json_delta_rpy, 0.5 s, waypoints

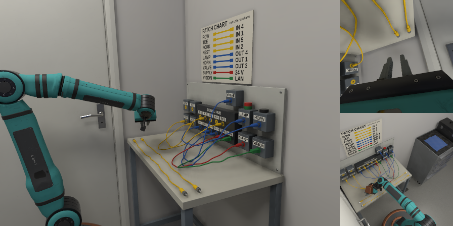R 518 150 122, 24 78 -58, -96 30 0, 22. Camera 63 -1054 406, 45 88 -18, 89 -46 -3

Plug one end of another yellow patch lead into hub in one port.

{"arm": {"position": {"x": 6.1, "y": 60.8, "z": -76.9}, "rotation": {"roll": -0.1, "pitch": 0.2, "yaw": 12.7}}}
